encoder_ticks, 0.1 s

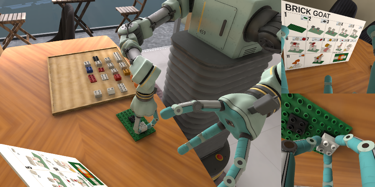R joints 73 -4 -86 77 -144 109 129, 470 118 775, 2 2 -100, -11 99 2, 31, tips 0 -22 145, 20 12 146, -22 12 146. L joints -37 98 37 130 -161 54 24, 538 399 1049, 92 -2 -39, 30 -57 76, 142, tips 0 82 147, 71 -41 147, -71 -41 147. Torso joints 288. Base. Camera 718 524 1345, -38 -66 -65, -88 47 4
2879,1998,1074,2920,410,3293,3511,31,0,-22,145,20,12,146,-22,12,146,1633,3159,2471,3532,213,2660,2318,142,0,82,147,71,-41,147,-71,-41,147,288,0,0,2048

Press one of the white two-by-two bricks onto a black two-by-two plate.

2872,1997,1071,2915,408,3289,3511,16,0,-10,140,1,3,138,-2,4,137,1632,3160,2471,3531,213,2659,2318,142,0,82,147,71,-41,147,-71,-41,147,288,0,0,2048
